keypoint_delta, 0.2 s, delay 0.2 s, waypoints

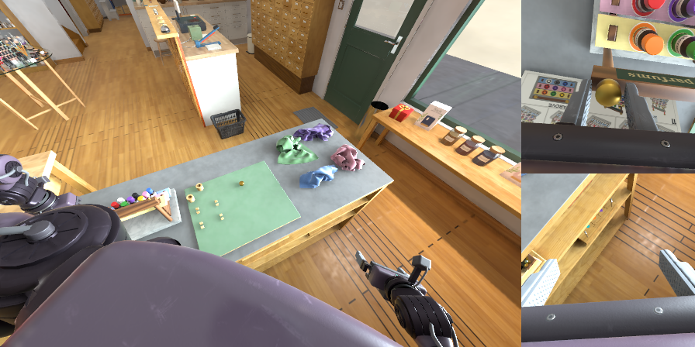R 370 599 107, 27 77 59, 91 0 -41, 110. L -635 588 243, 1 100 1, 88 -1 47, 35. Base. Camera 833, 0 79 61, 100 0 0

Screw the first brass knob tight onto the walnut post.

R501500500499500500499500501 L500500501475501473526500524 B500500500
